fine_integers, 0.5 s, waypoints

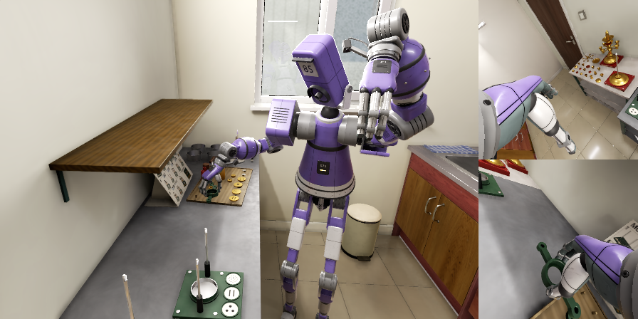R 154 -502 102, 2 3 -100, 78 -62 -1, 57, tips 15 11 124, 24 82 125, 6 83 125, -11 43 56. L 586 121 620, 0 0 -100, -100 0 0, 96, tips 15 12 123, 21 -106 124, 4 -106 125, -13 -107 122. Base. Camera 1240 104 783, -85 -36 -38, -39 92 0
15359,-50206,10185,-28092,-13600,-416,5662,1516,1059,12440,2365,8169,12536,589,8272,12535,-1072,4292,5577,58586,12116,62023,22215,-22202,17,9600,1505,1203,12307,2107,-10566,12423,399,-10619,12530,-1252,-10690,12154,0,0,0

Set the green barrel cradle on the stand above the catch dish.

27178,-47360,12315,-28053,-13672,-458,4213,1649,4103,11946,2281,6708,12359,567,6592,12140,-1075,4295,5569,58613,12153,61960,22223,-22198,-6,9600,1505,1201,12308,2107,-10566,12423,399,-10619,12530,-1252,-10690,12154,14,8,7
